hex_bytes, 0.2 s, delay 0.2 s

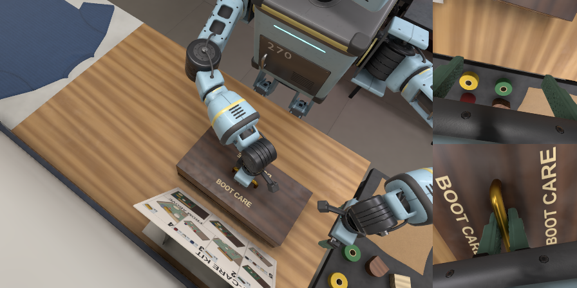R 146 852 271, -1 100 2, -61 1 -79, 11. L 385 797 109, 1 100 1, 59 -1 81, 108. Base. Camera 969, 5 91 42, 100 -6 0

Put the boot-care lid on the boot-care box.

8057FD815800800800FFE800800800800800800052800800800
